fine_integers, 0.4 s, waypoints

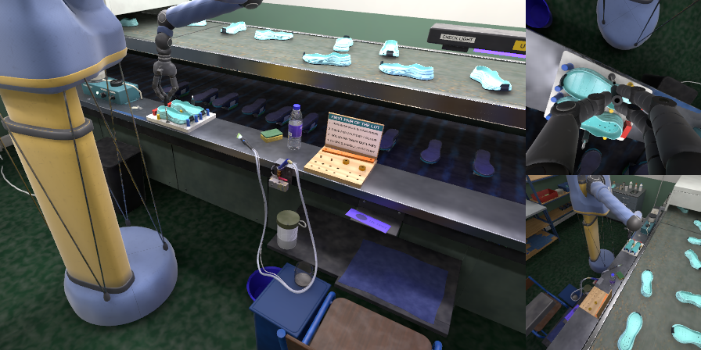R 478 -112 912, -4 8 -100, -12 99 8, 4, tips 0 -13 177, 15 15 178, -15 13 177. Base. Camera -1011 -1080 1562, 80 24 -55, 30 -96 1
47835,-11245,91230,1969,-30946,-1283,363,0,-1260,17674,1517,1451,17800,-1517,1255,17727,0,0,0

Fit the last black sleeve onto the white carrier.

47297,-11381,91190,1974,-31000,-1203,0,0,-655,17447,1517,680,17519,-1517,967,17638,8,-1,2
